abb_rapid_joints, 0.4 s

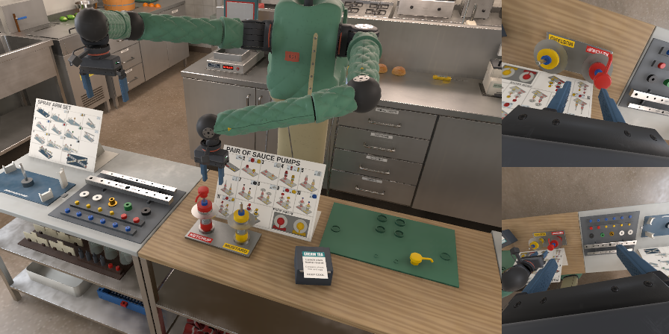R joints 107 56 -92 80 97 -103 24, 862 -518 585, 0 0 -100, 0 -100 0, 110. L joints 89 5 -101 81 90 -78 70, 774 -226 260, 1 0 -100, -11 -99 0, 52. Torso joints 784. Base. Camera 1820 171 1044, -81 -20 -55, -24 97 0
T_ROB_R: MoveAbsJ [106.7,56.3,-92.2,79.5,96.6,-102.8,23.8], vmax, fine, tool0;
T_ROB_R: g_MoveTo 110.0;
T_ROB_L: MoveAbsJ [88.9,4.6,-101.2,81.3,89.7,-78.1,70.4], vmax, fine, tool0;
T_ROB_L: g_MoveTo 52.2;
Set_torso [783.7];
Set_base [0.0,0.0,0.0];

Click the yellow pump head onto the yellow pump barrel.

T_ROB_R: MoveAbsJ [106.8,56.3,-92.2,79.3,96.6,-102.9,23.5], vmax, fine, tool0;
T_ROB_L: MoveAbsJ [89.3,14.2,-102.9,90.0,88.3,-76.4,78.2], vmax, fine, tool0;
T_ROB_L: g_MoveTo 56.2;
Set_torso [780.2];
